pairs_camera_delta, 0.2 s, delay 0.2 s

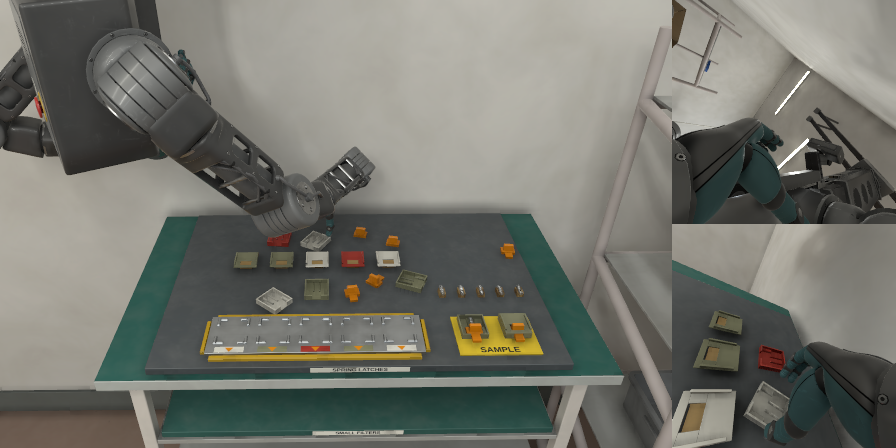R -54 8 1476, -1 84 54, -86 -28 43, 67, tips 15 6 124, 24 87 125, 7 88 125, -10 41 66. L -371 -333 1178, -24 -55 -80, -97 13 21, 96, tips 15 12 123, 21 -106 124, 4 -106 125, -13 -107 122. Base. Camera 873, 0 -84 -54

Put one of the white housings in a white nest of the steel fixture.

R: position x=+0 y=+2 z=+1 rotation rx=+0.0 ry=+0.1 rz=-0.1 grip=+1 thumb thumb_x=+0 thumb_y=+0 thumb_z=+0 index index_x=+0 index_y=+0 index_z=+0 middle middle_x=+0 middle_y=+0 middle_z=+0 ring ring_x=+0 ring_y=+0 ring_z=+0 | L: position x=+0 y=+0 z=+0 thumb thumb_x=+0 thumb_y=+0 thumb_z=+0 middle middle_x=+0 middle_y=+0 middle_z=+0 | base forward=+0 left=+0 turn_left=+0.0
